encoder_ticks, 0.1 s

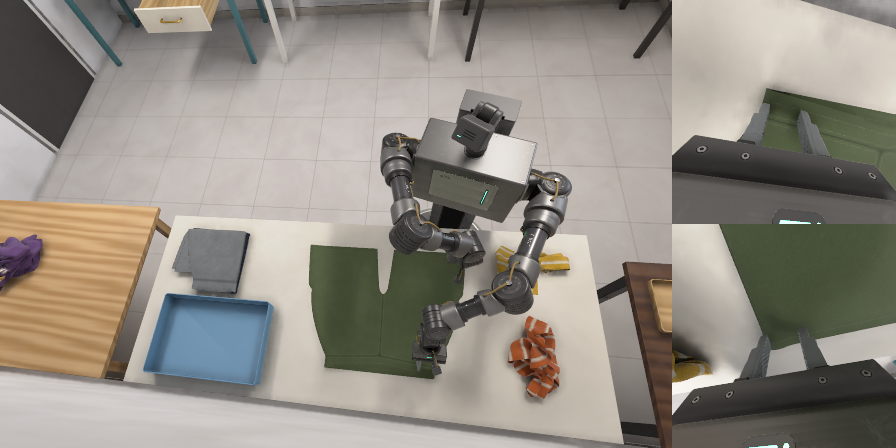R joints 108 -21 -116 108 -48 23 23, 266 76 823, -29 -8 -95, 27 -96 0, 40. L joints 95 -1 -117 61 -65 -7 -9, 698 81 823, 41 12 -91, 27 -96 0, 40. Torso joints 649. Base. Camera 853 -9 2270, -35 -27 -90, -39 91 -12
3275,1812,733,3275,1504,2312,2310,40,3134,2031,721,2742,1312,1967,1941,40,649,0,0,2048

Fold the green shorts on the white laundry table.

3272,1811,731,3275,1504,2308,2311,40,3130,2030,719,2736,1316,1967,1938,40,649,0,0,2048
